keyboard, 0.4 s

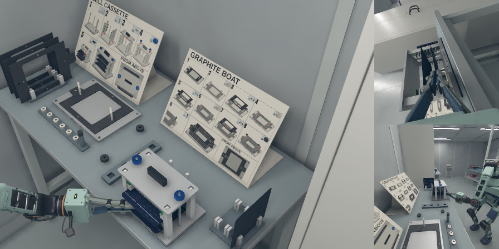R -162 1086 745, 100 0 0, 0 100 0, 4. Base. Camera 1135, 1 70 71, 100 -1 0

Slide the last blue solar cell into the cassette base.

> a4 z12
